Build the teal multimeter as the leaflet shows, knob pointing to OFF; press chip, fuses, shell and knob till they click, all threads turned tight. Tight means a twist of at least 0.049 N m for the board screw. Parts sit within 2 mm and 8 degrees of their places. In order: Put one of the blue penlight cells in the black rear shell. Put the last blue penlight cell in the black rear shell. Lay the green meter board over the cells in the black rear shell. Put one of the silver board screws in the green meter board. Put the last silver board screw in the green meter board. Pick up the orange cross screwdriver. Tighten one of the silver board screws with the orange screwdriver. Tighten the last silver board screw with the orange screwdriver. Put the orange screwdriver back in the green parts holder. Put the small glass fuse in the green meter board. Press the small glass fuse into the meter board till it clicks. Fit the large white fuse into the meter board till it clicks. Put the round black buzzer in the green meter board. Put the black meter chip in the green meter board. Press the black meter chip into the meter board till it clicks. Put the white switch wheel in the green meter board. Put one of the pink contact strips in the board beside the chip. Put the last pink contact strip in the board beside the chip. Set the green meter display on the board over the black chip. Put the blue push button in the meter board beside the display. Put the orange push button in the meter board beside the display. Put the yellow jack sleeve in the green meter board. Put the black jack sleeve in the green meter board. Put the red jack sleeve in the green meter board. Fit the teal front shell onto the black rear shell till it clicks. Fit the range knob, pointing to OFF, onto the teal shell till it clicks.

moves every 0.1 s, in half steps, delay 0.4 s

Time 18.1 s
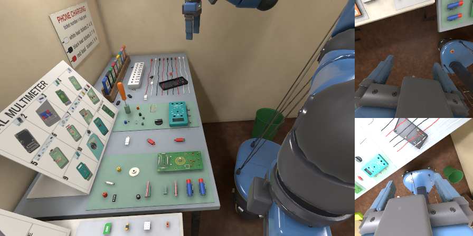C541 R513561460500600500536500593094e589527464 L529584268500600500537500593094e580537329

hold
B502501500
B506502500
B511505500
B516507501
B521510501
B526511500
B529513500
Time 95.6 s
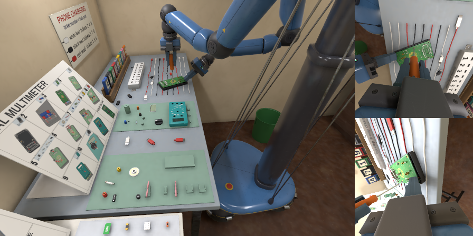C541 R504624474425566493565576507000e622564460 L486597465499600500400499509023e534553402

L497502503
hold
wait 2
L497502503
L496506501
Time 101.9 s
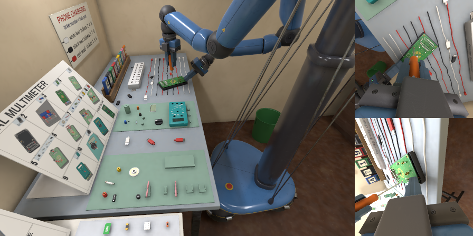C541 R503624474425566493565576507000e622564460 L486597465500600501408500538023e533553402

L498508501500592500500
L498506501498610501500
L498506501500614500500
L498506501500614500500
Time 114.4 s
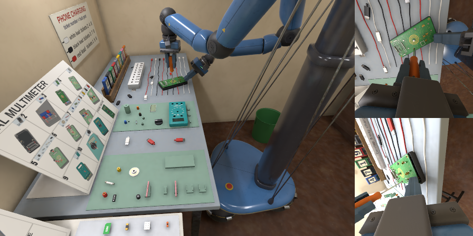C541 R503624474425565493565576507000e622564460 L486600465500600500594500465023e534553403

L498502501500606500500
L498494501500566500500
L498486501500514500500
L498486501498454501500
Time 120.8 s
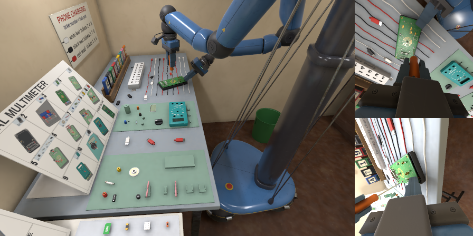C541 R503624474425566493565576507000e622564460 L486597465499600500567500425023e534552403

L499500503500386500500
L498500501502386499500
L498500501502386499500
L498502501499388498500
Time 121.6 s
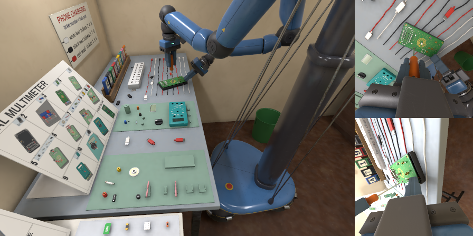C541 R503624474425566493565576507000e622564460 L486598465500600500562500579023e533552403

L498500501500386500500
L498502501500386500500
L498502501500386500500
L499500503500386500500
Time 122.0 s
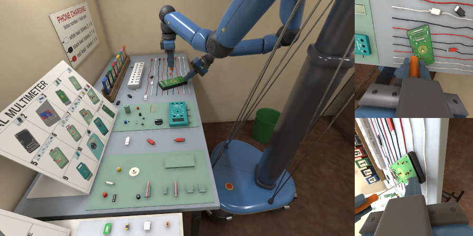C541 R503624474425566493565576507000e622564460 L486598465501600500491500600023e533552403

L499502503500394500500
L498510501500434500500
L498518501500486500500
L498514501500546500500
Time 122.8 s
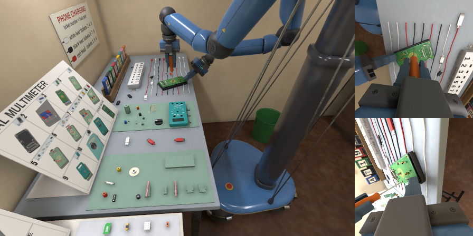C541 R503624474425566493565576507000e622564460 L486599465500600501401500512023e534553402

L498502501498614501500
L498502501498614501500
L498502501500614500500
L498502501500612500500
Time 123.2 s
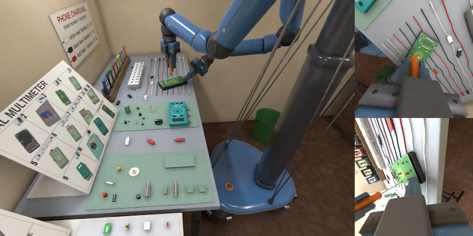C541 R503624474425565493565576507000e622564460 L486600465500600501446500584023e533553402

L498502501498614501500
L498502501498614501500
L498502501500614500500
L498502501500614500500
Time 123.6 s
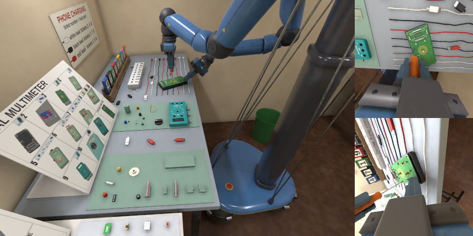C541 R503624474425565493565576507000e622564460 L486600465500600500519500598023e533553402

L498502501498614501500
L498502501498616501500
L498502501500616500500
L498502501500614500500
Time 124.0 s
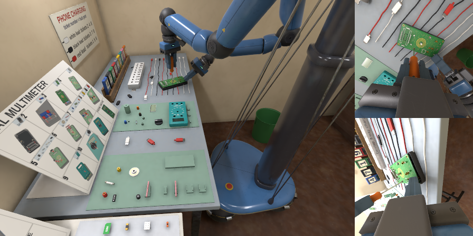C541 R503624474425565493565576507000e622564460 L486600465500600500587500549023e533553402

L498502501500614500500
L498502501500614500500
L498502501500614500500
L498502501498614501500
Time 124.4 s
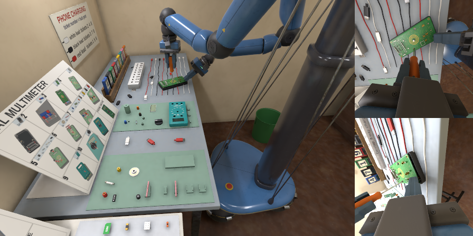C541 R503624474425565493565576506000e622564460 L486600465500600500594500465023e534553402

L498502501499608503500
L498502501500568500500
L498502501500526500500
hold
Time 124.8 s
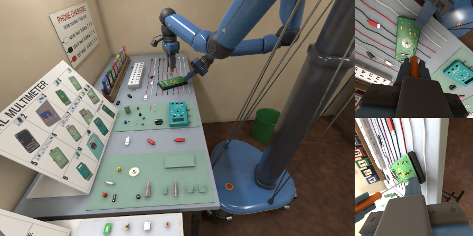C541 R503624474425566493565576506000e622564460 L486600465500600500534500406023e534553402

hold
hold
hold
L498488501
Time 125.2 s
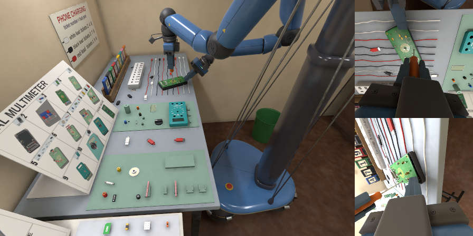C541 R503624474425565493565576506000e622564460 L486600465500600501483501401023e534553402

L498476501498496501500
L499468503498482501500
L497466503498466501500
L496476508498444501500
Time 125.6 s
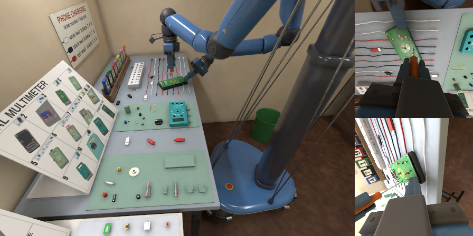C541 R504623474425566493565576506000e622564460 L486599465499600501483501402023e534553402

R504516499 L498494511500424500500
L500500513500410500500
L501500515500402500500
L501500515500398500500
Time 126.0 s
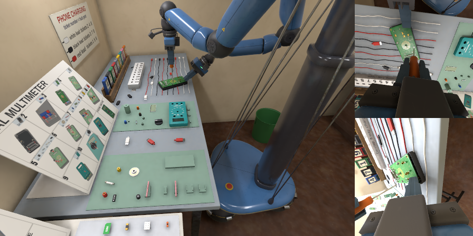C541 R503624474425566493565576507000e622564460 L486593465499600500502500400023e533552403

L498502513500398500500
L498500513502398499500
L500500513502396499500
L500502513499396498500
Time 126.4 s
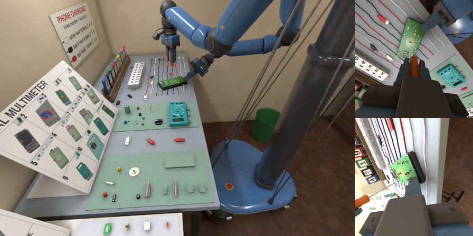C541 R503624474425565493565576507000e622564460 L486593469499600499573500432023e533550406

L501502515499398498500
L501500515500398500500
L501500515500396500500
L500500513500396500500
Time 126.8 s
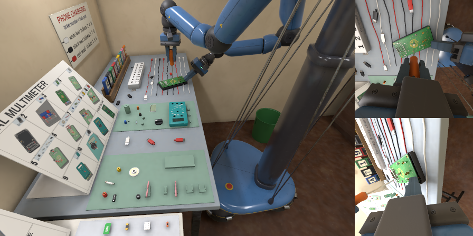C541 R503624474425565493565576507000e622564460 L486593471500600500600500494023e532550407

L500500513500398500500
L499500515500398500500
L499500515502396499500
L500500513502396499500
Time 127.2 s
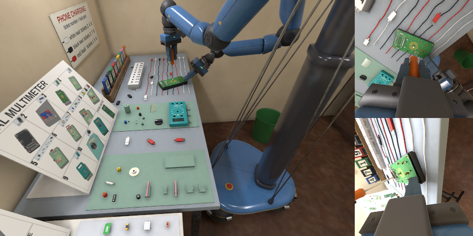C541 R503624474425565493565576507000e622564460 L487593474500600499574500567023e531548409

L500500513500398500500
L499500515500398500500
L499502515500396500500
L500500513500398500500
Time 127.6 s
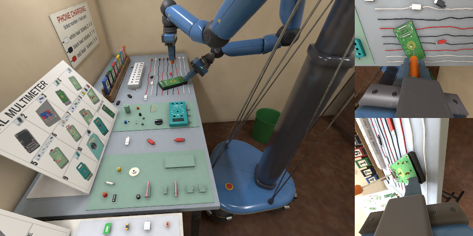C541 R503624474425565493565576507000e622564460 L487593477501600500495500600023e531546411

L500500513500402500500
L500502511500416500500
L499506509500434500500
L500512506500456500500
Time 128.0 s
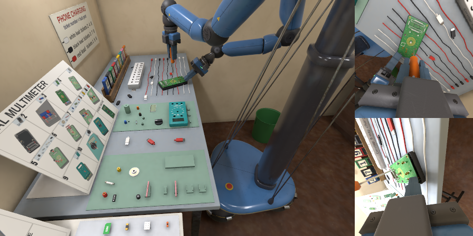C541 R503624474425565493565576507000e622564460 L487593480500600500426500567023e530545414

L499518504500476500500
L499514503500490500500
hold
hold
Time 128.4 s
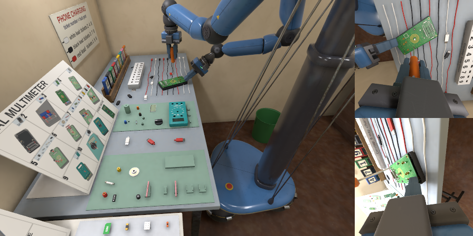C541 R503624474425565493565576507000e622564460 L487594481500600500403500525023e530544415

hold
L496504501502500499500
L496508501
L497514503
L499518503
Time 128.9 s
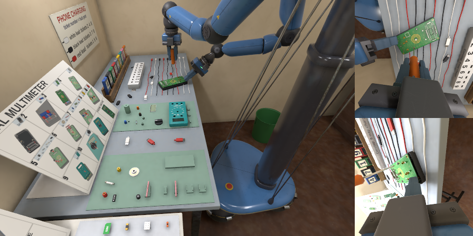C541 R503624474425565493565576507000e622564460 L488596482500600500402500518023e530544415

L499514503
L498510501500504500500
L498508501501532502500
L498508501501562502500
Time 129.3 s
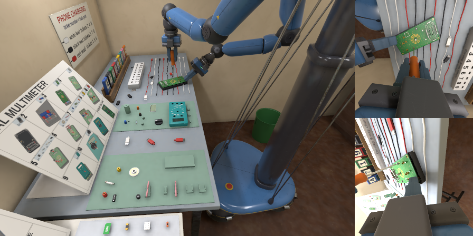C541 R503624474425565493565576507000e622564460 L487598482500600501402500518023e530544415

L498508501500576500500
L496508501500578500500
L498508501500578500500
L498508501500578500500
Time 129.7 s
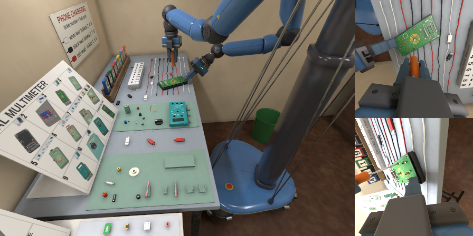C541 R503624474425565493565576507000e622564460 L488599482500600501408500540023e530544415

L498508501500578500500
L498508501500580500500
L498508501500578500500
L498506501500578500500
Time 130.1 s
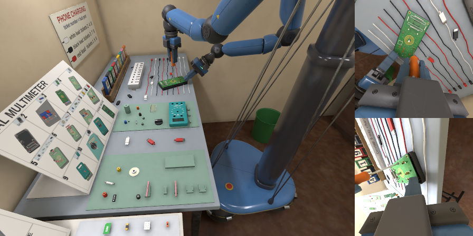C541 R503624474425565493565576507000e622564460 L487599482501600500440500580023e530543415

L498506501500578500500
L498508501500582500500
L497506499500594500500
L497506499500606500500
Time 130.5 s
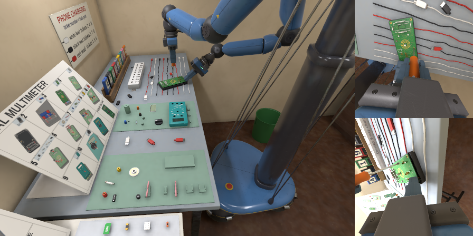C541 R503624474425565493565576507000e622564460 L487599482501600500495500600023e530543415

L497506499500612500500
L498506501500614500500
L498506501498614501500
L498506501498614501500
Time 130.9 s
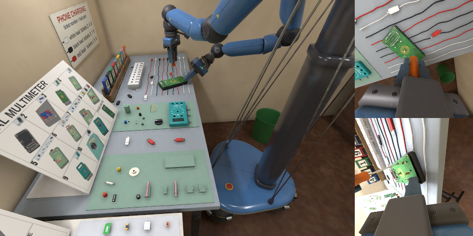C541 R503624474425565493565576507000e622564460 L487599482501600500567500574023e530543415

L497506499500614500500
L497506499500614500500
L497506499500612500500
L497506499501612502500
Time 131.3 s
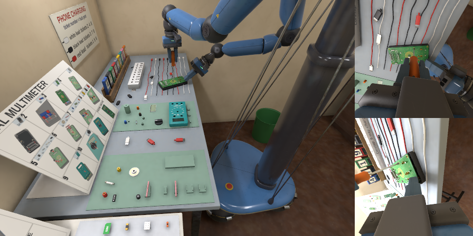C541 R503624474425565493565576507000e622564460 L487599482500600499600500508023e530543416

L498506501501614502500
L496506501499614503500
L496506501498614501500
L496504501500606500500
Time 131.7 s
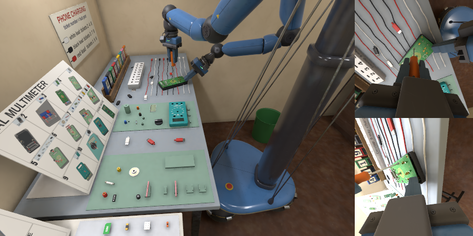C541 R503624474425565493565576507000e622564460 L487599482500600500572500430023e530543415

L496496499501566502500
L497488499501516502500
L496488501501456502500
L498496501500410500500
